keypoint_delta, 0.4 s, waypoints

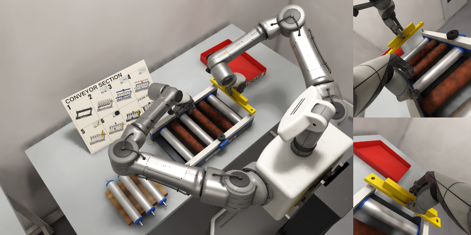R 233 1138 953, 0 100 0, 76 0 65, 11, tips 16 36 134, 25 63 135, 7 64 135, -11 63 131. L 0 1185 865, 0 100 0, -86 0 -51, 42, tips 14 -22 134, 25 -80 136, 7 -81 136, -11 -77 131. Base. Camera 1303, -2 82 58, 100 3 0

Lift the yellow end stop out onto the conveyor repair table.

R501500502507500506490501492t500518494i499489496m500496498r500497499 L502501541505500501497500496t500501500i500500500m500502500r499494501 B500500500
